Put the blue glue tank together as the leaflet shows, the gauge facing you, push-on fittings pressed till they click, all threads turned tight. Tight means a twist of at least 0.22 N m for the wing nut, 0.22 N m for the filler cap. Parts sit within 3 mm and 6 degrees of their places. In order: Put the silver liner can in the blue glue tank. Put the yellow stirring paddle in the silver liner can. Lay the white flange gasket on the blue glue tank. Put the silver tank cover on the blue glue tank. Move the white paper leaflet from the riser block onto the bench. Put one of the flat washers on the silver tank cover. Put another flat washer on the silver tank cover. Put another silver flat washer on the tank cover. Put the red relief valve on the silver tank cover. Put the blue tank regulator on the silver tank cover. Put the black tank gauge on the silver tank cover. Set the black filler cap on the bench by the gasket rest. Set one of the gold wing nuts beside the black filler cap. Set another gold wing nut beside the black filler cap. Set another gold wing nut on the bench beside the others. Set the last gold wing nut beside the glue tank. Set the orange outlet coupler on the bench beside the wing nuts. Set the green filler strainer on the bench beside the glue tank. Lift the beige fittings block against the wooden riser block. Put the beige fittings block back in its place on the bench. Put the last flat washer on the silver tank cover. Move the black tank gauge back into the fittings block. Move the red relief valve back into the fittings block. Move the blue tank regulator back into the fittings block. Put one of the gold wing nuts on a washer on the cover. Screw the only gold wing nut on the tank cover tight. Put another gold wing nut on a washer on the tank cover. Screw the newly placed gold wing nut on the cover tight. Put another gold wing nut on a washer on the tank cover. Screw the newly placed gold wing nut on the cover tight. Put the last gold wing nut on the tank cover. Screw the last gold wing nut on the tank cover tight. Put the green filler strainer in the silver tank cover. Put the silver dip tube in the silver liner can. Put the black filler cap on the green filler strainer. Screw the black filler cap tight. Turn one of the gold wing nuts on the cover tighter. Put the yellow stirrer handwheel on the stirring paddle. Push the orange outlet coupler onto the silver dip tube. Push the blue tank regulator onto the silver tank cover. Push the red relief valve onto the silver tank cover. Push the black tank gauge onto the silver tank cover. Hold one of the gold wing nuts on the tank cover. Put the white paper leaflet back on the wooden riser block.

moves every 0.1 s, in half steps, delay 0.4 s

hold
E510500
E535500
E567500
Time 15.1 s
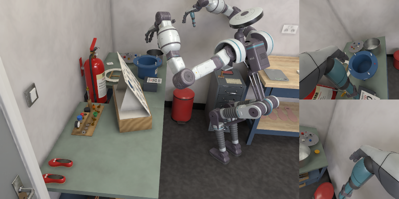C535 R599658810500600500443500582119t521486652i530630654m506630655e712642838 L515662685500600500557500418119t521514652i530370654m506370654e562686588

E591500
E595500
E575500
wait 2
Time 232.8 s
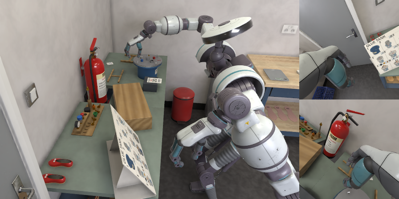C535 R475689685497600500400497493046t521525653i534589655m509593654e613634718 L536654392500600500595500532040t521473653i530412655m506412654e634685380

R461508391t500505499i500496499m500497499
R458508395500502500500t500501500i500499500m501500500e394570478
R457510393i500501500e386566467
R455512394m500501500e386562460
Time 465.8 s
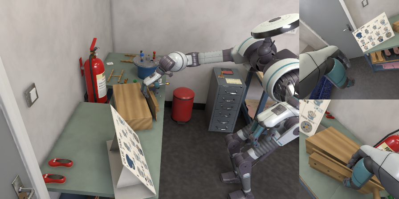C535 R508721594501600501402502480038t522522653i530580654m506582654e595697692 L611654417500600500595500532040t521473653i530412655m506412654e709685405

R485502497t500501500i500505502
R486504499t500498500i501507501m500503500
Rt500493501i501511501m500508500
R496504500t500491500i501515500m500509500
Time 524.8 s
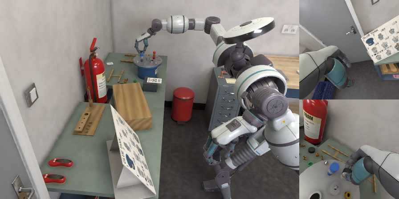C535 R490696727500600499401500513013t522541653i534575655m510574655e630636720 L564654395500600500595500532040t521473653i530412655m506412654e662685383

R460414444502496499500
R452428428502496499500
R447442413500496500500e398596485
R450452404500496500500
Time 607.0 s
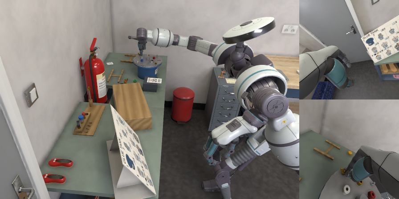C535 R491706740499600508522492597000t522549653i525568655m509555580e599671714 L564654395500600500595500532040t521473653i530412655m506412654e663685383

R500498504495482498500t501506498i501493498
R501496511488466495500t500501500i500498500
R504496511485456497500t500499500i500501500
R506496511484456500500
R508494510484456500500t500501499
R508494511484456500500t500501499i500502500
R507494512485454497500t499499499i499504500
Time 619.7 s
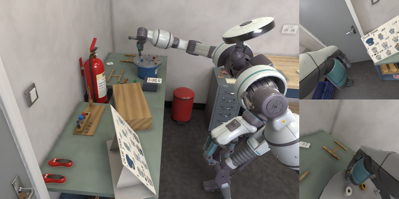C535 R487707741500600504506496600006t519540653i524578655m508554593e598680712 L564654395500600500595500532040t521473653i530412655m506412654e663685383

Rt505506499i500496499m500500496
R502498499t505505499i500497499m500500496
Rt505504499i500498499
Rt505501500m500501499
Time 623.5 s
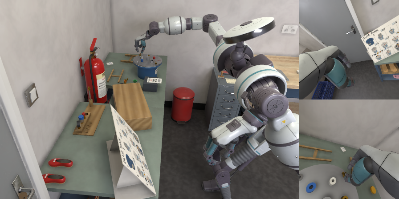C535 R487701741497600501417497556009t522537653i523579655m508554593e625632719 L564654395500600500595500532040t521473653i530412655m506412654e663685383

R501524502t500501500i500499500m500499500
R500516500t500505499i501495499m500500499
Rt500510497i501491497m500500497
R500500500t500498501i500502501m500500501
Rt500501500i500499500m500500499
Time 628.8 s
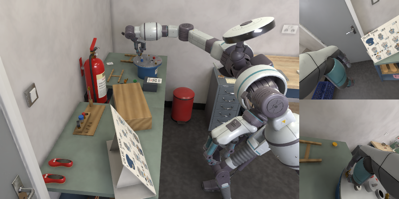C535 R487706741503600503575496566005t511540652i526575655m509554591e577646706 L564654395500600500595500532040t521473653i530412655m506412654e663685383

hold
hold
hold
hold
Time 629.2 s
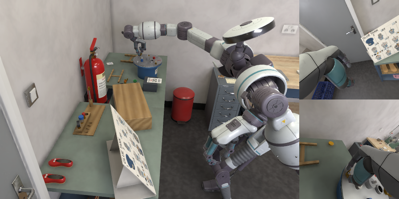C535 R486706742504600503582495557004t507540651i527575655m509554591e573643704 L564654395500600500595500532040t521473653i530412655m506412654e663685383

R501500497500480500500
R501500497500458500500t512500502i498501500m500500501
R501498497498446501500t511498502i498502500m500500502
R500498500498446501500t509498501i499503500m500500502
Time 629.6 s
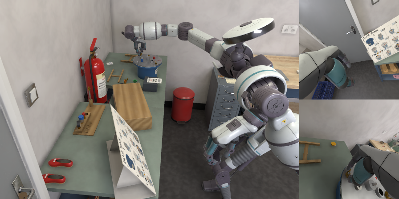C535 R486706742503600503577496563005t509540652i526575655m509554591e575644705 L564654395500600500595500532040t521473653i530412655m506412654e662685382

R500492500500454500500i499503500
R497482499500466500500t507498500e535494515
R493466499500480500500t506499500e516488505
R487452501500490500500t503502500i500497500e502486499
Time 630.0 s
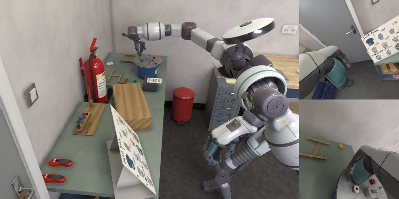C535 R487706741502600503555496583006t516539653i524576655m509554592e583644709 L564654395500600500595500532040t521473653i530412655m506412654e662685382

R466458491500490500500t500505499i500496499e478486489
R438472479501484502500t499512497i501489497m500500498e460484481
R423504460503476501500t498502500i500499500m500500501
R425530443503468501500t500504499i501495499m500500499
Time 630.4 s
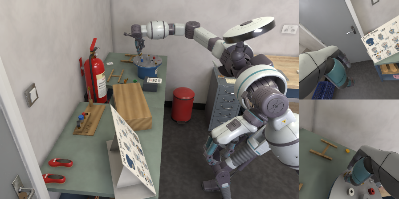C535 R486701741502600504536496593010t523537653i523579655m509554593e590643712 L564654395500600500595500532040t521473653i530412655m506412654e663685383

R442546436503462501500t499495502i499504502m500500501
R461550437503460501500t500498501
R475550438504458503500i499504501
R482548439502458504500t500499500e520508512
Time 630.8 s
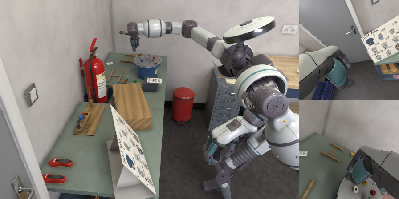C535 R474697736501600505523495597000t522544652i524572654m509554592e583641709 L564654395500600500595500532040t521473653i530412655m506412654e663685383

R487548439501458502500
R490548437501460502500
R493554433501460502500
R495560428502460504500
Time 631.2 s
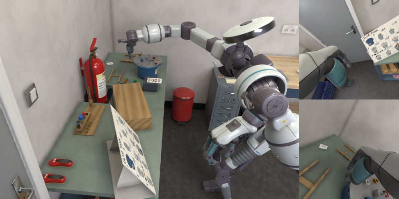C535 R466707723499600508495492600003t522541653i524575655m509554593e581643708 L564654395500600500595500532040t521473653i530412655m506412654e663685383

R492568420502462504500
R491574418499466503500e497512499
R492572436498474501500e491510496
R495560462498484501500e491510496
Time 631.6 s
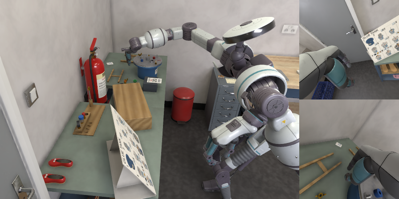C535 R463717710497600509467491594004t522541653i524575655m509554593e584645710 L564654395500600500595500532040t521473653i530412655m506412654e663685383

R496536484
R500514496
hold
R503500501500498500500
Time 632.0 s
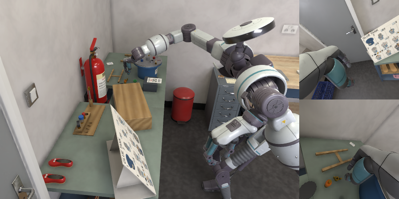C535 R461730697494599508449490585004t522540653i524575655m509554593e584648709 L564654395500600500595500532040t521473653i530412655m506412654e663685383

R500500500
R500500500500500500500
R498502501500500500500
R500516500500494500500
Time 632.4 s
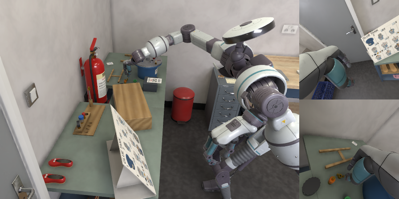C535 R461734695493599508447490584004t522540653i524575655m509554593e583649709 L564654395500600500595500532040t521473653i530412655m506412654e662685383

R501530502501488502500
R501538502501488502500
R499536503
R500532500
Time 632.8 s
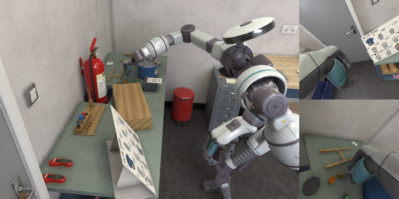C535 R461735695493599508446490583004t522540653i524575655m509554593e583650709 L564654395500600500595500532040t521473653i530412655m506412654e663685383

R500524500500498500500
R500514500
hold
R500500500
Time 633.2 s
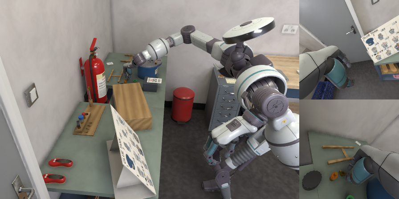C535 R461742695492599508441489580004t522540653i524575655m509554593e584652709 L564654395500600500595500532040t521473653i530412655m506412654e663685383

Rt500502500i500498500
Rt500505500i501495500
Ri501495500
Rt500505500i501494500
Rt500504500i501494500
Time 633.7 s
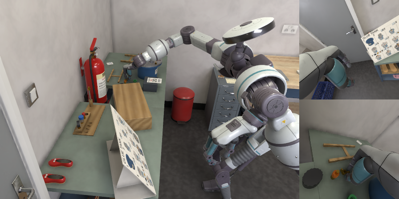C535 R461745695492599508440489579004t522540653i524575655m509554593e583653709 L564654395500600500595500532040t521473653i530412655m506412654e663685383

Rt500504500i501494500
Rt500502500i500497500
Rt500504498i500495498
Rt501508497i501491496m500500496
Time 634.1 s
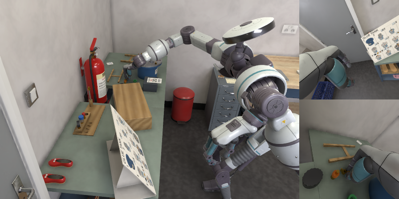C535 R461745695492599508440489579000t522545653i525570655m509554593e583653709 L564654395500600500595500532040t521473653i530412655m506412654e663685383

Rt501512496i502488495
Rt502514495i502492496m500500496
R500496500t501513496m500500496
R500474500m500500496e506488503
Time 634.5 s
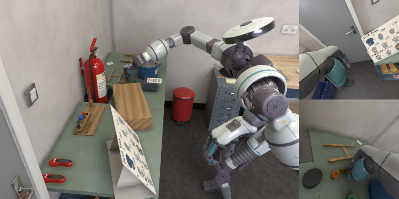C535 R461744695492599508440489579000t522546654i525568656m509554593e583653709 L564654395500600500595500532040t521473653i530412655m506412654e663685383

R501446502500502500500i501490496m500500496e509480504
R507418508500504500500t502510497m500500496
R515402515500506500500
R526398522500508500500m500500496
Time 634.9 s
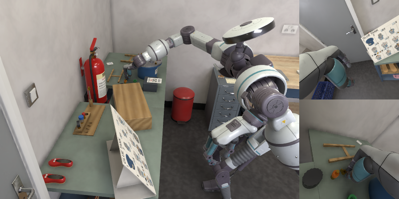C535 R461744695492599508440489579000t521547653i525566655m509554588e583653709 L564654395500600500595500532040t521473653i530412655m506412654e663685383

R532396530500510500500
R541402537499512498500
R547406540499512498500m500501498 L500500500
R554412541500514500500
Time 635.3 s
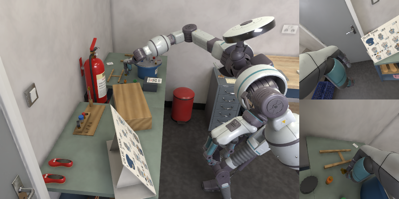C535 R462730696492599508442489581000t521548653i525567655m509555583e588649711 L564654395500600500595500532040t521473653i530412655m506412654e663685383

R559416545500516500500
R564422547499518498500
R569426547501520497500
R574434548501520497500
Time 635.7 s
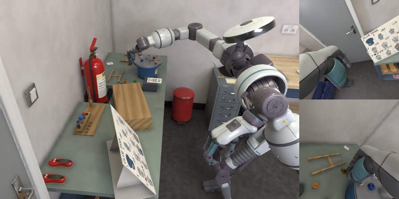C535 R470709703493599508448489585000t521548653i525567655m509555580e598647715 L564654395500600500595500532040t521473653i530412655m506412654e663685383

R580438550502520499500
R585448551500518500500
R588458552499518498500e568520508
R593472554499516498500e570528507 Le497502499
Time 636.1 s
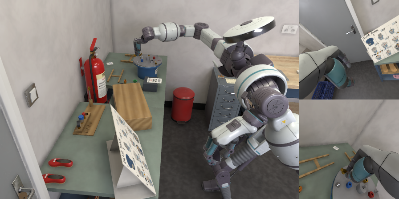C535 R484693712493599509459489590000t521548653i525567655m509556579e609647718 L564654395500600500595500532040t521473653i530412655m506412654e663685383

R595488553501516497500e575534504
R595510553502514499500e583538502
R592536552501512497500
R577560544499510498500
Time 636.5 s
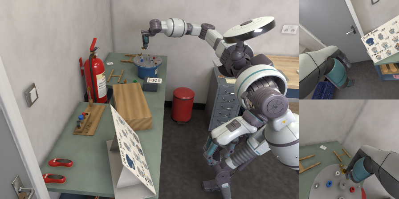C535 R501682723494599509471489595000t521548653i525567655m509556579e623649721 L564654395500600500595500532040t521473653i530412655m506412654e663685383

R560576535499508498500
R537580521
R516566509502504499500e526512497
R504538503
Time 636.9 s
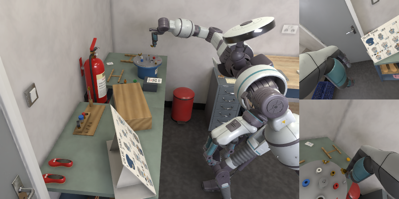C535 R520683733495599510480489597000t521548653i525567655m509556579e639657721 L564654395500600500595500532040t521473653i530412655m506412654e663685383

R500514500
hold
hold
hold
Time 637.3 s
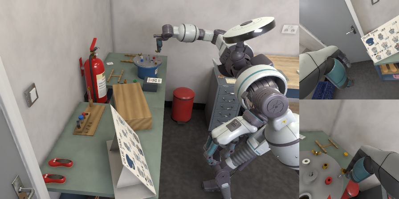C535 R528697738496599510483490598000t521548653i525567655m509556579e649660720 L564654395500600500595500532040t521473653i530412655m506412654e663685383

R501502497
R499504494
R499506494
R499508498
R501510502
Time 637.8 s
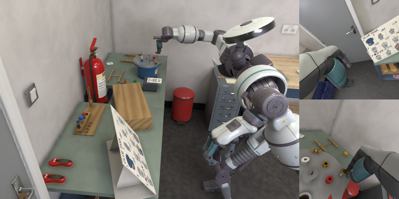C535 R528700738497599511484489598000t521548653i525567655m509556579e649661720 L564654395500600500595500532040t521473653i530412655m506412654e663685383

R503510505
R502510504498500501500
R500510500
R499512498
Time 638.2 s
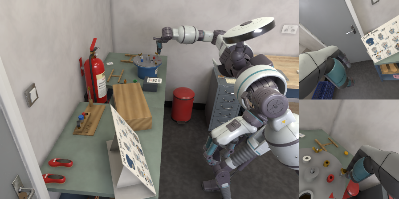C535 R528701737497599511484489598000t521548653i525567655m509556579e649660720 L564654395500600500595500532040t521473653i530412655m506412654e663685383

R499514498
R498498501
hold
hold
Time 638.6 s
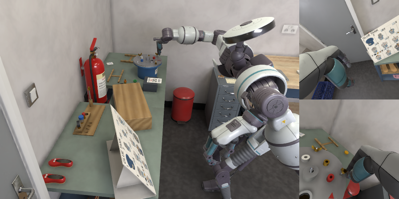C535 R529703738496599510485489598000t521548652i525567655m509556579e650661720 L564654395500600500595500532040t521473653i530412655m506412654e663685383

hold
hold
hold
R497498499502500495500
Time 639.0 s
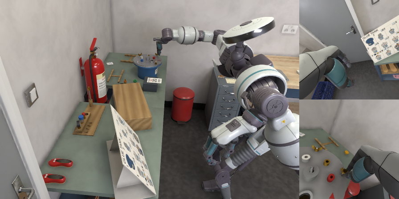C535 R528703738496599510485489598000t522548653i525567655m509556579e650660720 L564654395500600500595500532040t521473653i530412655m506412654e663685383

R496492500501500481500
R493490499501500477500
R494494501500500484500
R499502503
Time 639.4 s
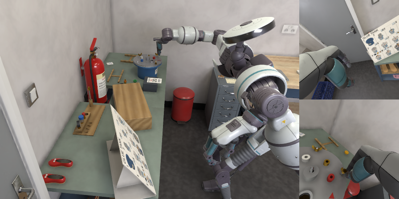C535 R528703738496599510485489598000t522548653i525567655m509556579e650660720 L564654395500600500595500532040t521473653i530412655m506412654e663685383

R504506503
R503508501
R500510500
R500512500
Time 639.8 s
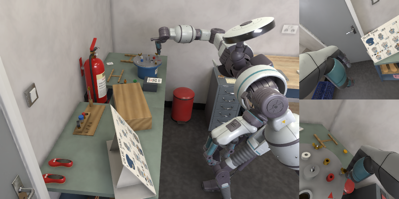C535 R528702738507599511483491598000t522548653i525567655m509556579e643657721 L564654395500600500595500532040t521473653i530412655m506412654e663685383

R500514500
R500514500
R500512500
R500510500
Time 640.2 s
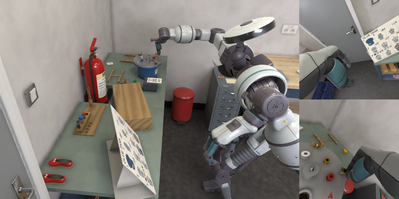C535 R528703738508599511483491598000t522548653i525567655m509556579e643657721 L564654395500600500595500532040t521473653i530412655m506412654e663685383

R500500500
hold
R501500502
Rt503510497
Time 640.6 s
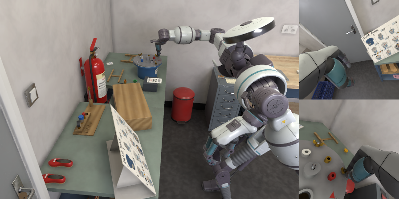C535 R528706738508599511483491598000t522548653i525567655m509556579e643657721 L564654395500600500595500532040t521473653i530412655m506412654e663685383

hold
hold
hold
R502502499
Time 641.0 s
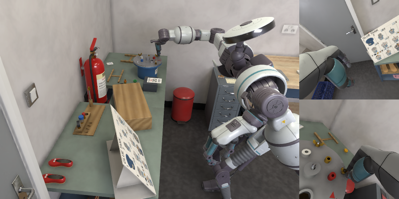C535 R528706738508599511483491598000t522548653i525567655m509556579e643657721 L564654395500600500595500532040t521473653i530412655m506412654e663685383

R502506499
R501508502
R500500500
hold
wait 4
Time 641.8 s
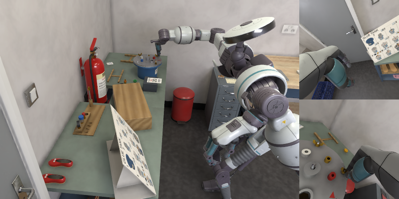C535 R528706738508599511483491598000t522548653i525567655m509556579e643657721 L564654395500600500595500532040t521473653i530412655m506412654e663685383

R505498504491482509500t501505499i501493498
R508496510482464517500t500501500i500499500
R508494511480456513500t501500500i500501500
R507494512483454502500t500500499e550520491
R504496511485454497500t499500499i500501499e535518492
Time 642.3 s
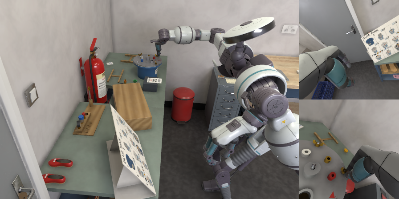C535 R528706738508599510482491598000t522548653i525567655m509556579e643657721 L564654395500600500595500532040t521473653i530412655m506412654e663685383

R502496512485456494500i500502500e522512495
R501494511486456492500t499497500i499505500e508504498
R504496511488452491500t499491500i499510500m500499506e502504499
R516496509488440491500t499488500i498512500m500499505e508504498
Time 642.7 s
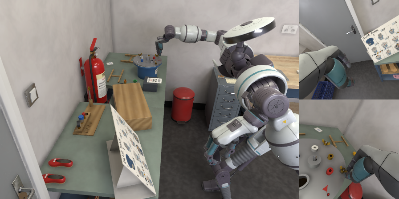C535 R529705739502600499454502589000t523545653i525568655m509556579e656661719 L565654395500600500595500532040t521473653i530412655m506412654e663685383

R532494505489428488500t500488500i499512500m500499510e516508496
R541496496492414486500t500493500m500500506e514504497
R538496486495406487500m500501505e502506499
R523498476497400490500m500500503e488502502
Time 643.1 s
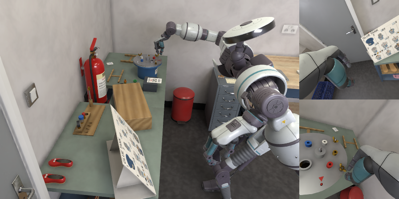C535 R530705741509599492431512572001t522543653i524572655m509555580e658663719 L564654395500600500595500532040t521473653i530412655m506412654e663685383

R506498469498398496500m500500503e473498506
R484500470499398498500e453486510
R470502475499402498500m500500502e436478512
R459500488499412498500e424474512
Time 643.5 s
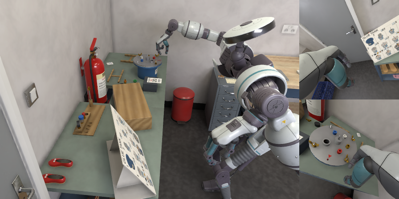C535 R539704740523597497404523514018t521532653i523584655m509555589e660664718 L564654395500600500595500532040t521473653i530412655m506412654e663685383

R462502501499428498500e423474510
R474500503499458498500e448484506
hold
R502498499500498500500
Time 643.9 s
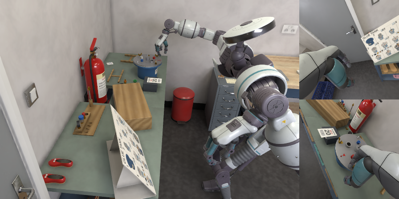C535 R535703735520597513418524448018t521531653i523584655m509554592e652662720 L564654395500600500595500532040t521473653i530412655m506412654e663685383

R503498501
hold
R496502500
R483504502
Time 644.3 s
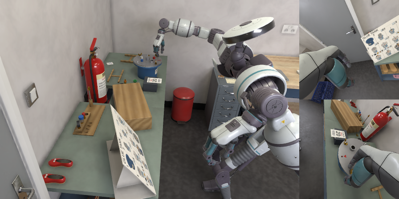C535 R530704736517597517434524429018t521531653i523584655m509554592e642658721 L564655395500600500595500532040t521473653i530412655m506412654e662685383

R470504507
R466504517
R469502526
R484500538
